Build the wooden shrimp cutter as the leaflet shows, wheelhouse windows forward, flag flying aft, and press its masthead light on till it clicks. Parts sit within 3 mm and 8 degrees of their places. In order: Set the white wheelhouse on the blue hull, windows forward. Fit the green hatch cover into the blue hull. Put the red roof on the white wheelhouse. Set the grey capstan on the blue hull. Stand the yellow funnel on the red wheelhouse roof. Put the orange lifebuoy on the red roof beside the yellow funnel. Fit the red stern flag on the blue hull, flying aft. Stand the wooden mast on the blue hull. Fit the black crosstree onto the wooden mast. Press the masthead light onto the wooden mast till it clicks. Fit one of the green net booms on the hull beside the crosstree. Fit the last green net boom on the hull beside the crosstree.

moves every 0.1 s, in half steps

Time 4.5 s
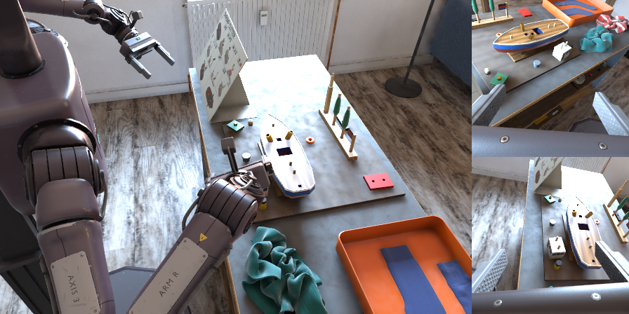C544 R501655406498552586594472519110e454643294 L439661523571552452451488414110e328596510

R499498498 L499498498
L494488509504496499500
L486472529509488499500
L477454551514480495500
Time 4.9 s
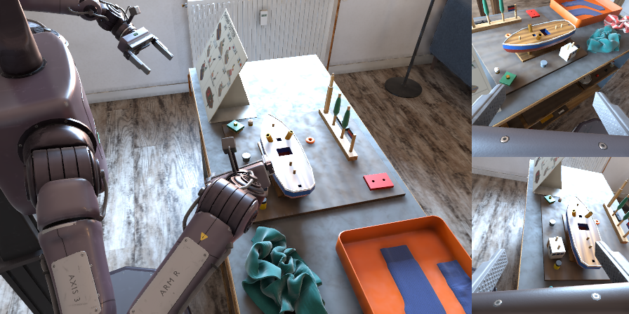C544 R501655406498552585594472519110e454643294 L438659526573553457454491412110e327595507

L472438568518474495500
L469430578521470495500
L469428581521470495500e476496458
R499500498 L469428581521470495500e479500463
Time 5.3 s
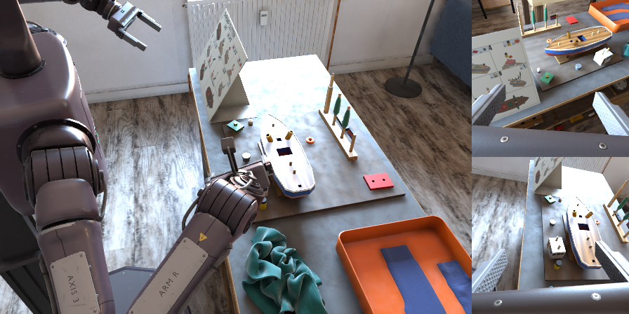C544 R501654406498552586594472519110e454643294 L430642545582554485477508403110e320593497

R499500498 L467428582521470495500e480496465
L468432576521472495500e489496474
L469436568519474496500e491498480
L475450552515480497500e495496486
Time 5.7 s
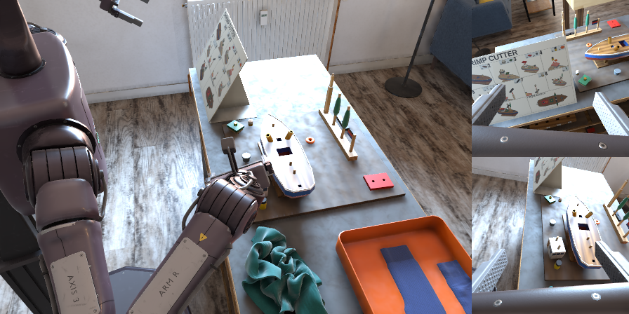C544 R501654406498552585594472519110e454643294 L424628561585552510497523403110e317592491

L484466536510486498500
L491482519506492498500
L496492505
hold
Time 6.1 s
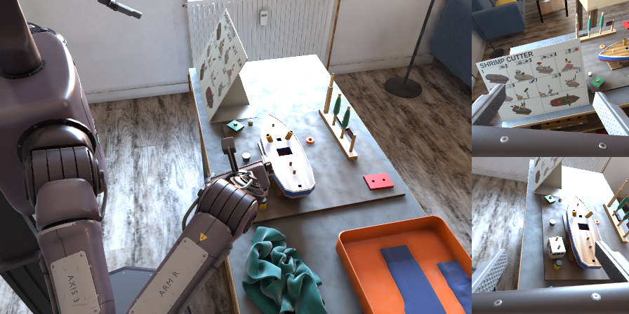C544 R501655406498552585594472519110e454643294 L422625565584551516502526404110e317591490

hold
hold
hold
L498498497
L497498495
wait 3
B500500496
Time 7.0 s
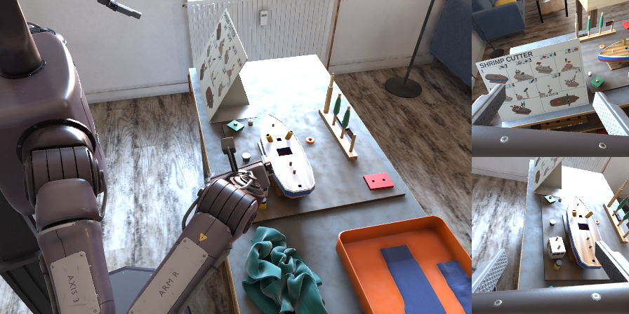C544 R501655406498552585594472519110e454643294 L422625564584551516502526404110e316591489

B500500485
B500500470
B500500457
B500500445
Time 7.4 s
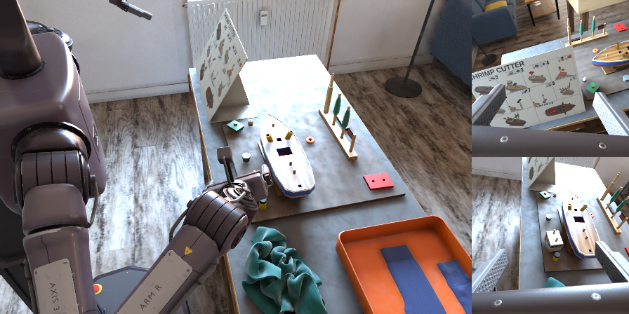C544 R501655397505552585595472511110e445643290 L435625561585551509494526404110e324591495

B500500437
B500500431
B500500428
B500500428
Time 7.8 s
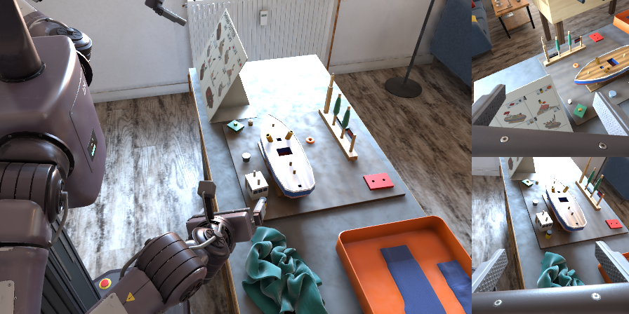C544 R497655374523552582596472491110e421643281 L467625548585551491475526407110e344591507

B500500432
B500500440
B500500449
L497498500 B500500461
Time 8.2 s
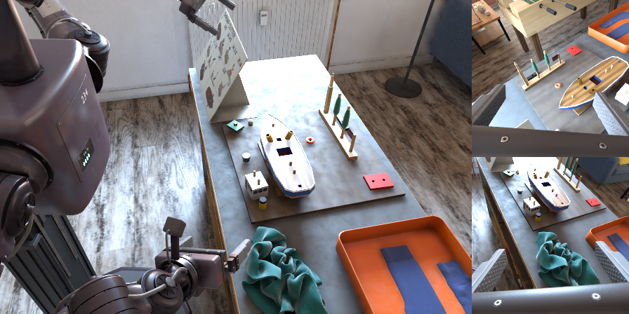C544 R490655354538552577592472473110e398643277 L493625531582551475458526413110e365591513

B500500475
B500500489
hold
hold
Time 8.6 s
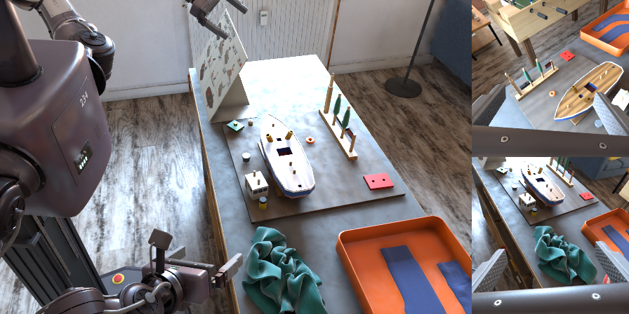C544 R488655350541552575591472469110e392643277 L499625526581551471454526415110e370591514

hold
hold
hold
L501516484502494506466
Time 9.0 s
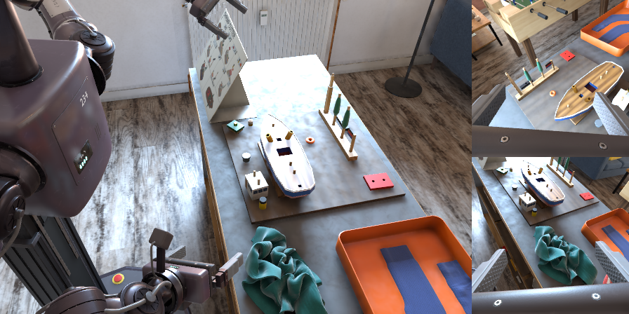C544 R488655350541552575591472469110e392643277 L499625526581552472454526415110e370591514

L505534469504488512500
L509552454504482519500
L511566443504476524500
L513570439506474525500
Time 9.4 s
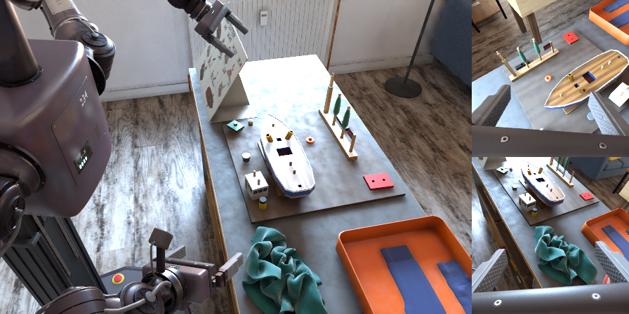C544 R488655350541552575591472469110e392643277 L502638516575565486464522410090e373588515

L512570438504476527500
L511570439501476526500
L511570439500474524500
L511570439498474526500e608524546
